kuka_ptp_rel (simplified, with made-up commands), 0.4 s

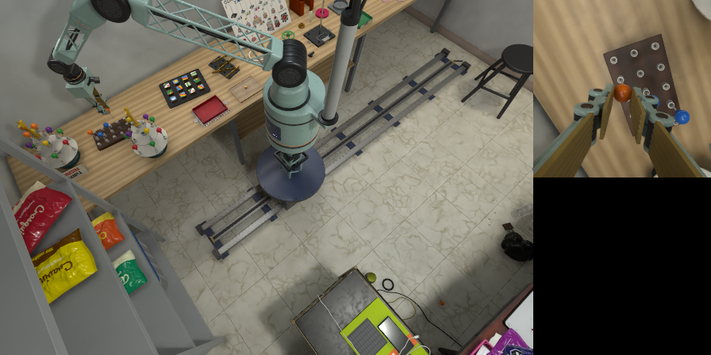R joints 41 60 71 -3 47 -5, 762 -653 928, 0 -5 -100, 56 83 -5, 25. Torso joints 221. Base. Camera 626 700 2131, -22 -36 -91, -79 61 -5

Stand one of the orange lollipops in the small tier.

PTP_REL {A1 -1.84, A2 -7.24, A3 7.30, A4 1.14, A5 1.45, A6 -2.32}
GRIP(24.3)
